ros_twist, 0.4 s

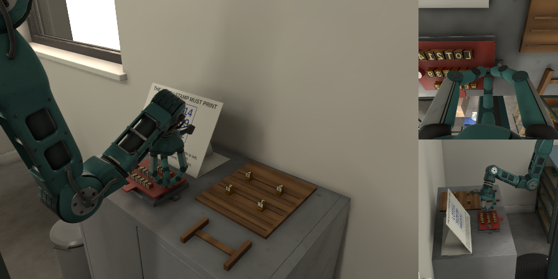R 390 158 953, 0 0 -100, -27 -96 0, 13, tips 0 -15 152, 13 7 152, -13 7 152. Base. Camera 89 -520 1426, 49 76 -43, 84 -54 0

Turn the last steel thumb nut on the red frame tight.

twist: {linear: {x: 0.000, y: 0.001, z: 0.017}, angular: {x: 0.00, y: -0.01, z: -1.30}}
gripper: {position: 0.013}
thumb: {thumb_x: 0.000, thumb_y: 0.000, thumb_z: 0.000}
index: {index_x: 0.000, index_y: 0.000, index_z: 0.000}
middle: {middle_x: 0.000, middle_y: 0.000, middle_z: 0.000}
cmd_vel: {linear: {x: 0.000, y: 0.000}, angular: {z: 0.000}}
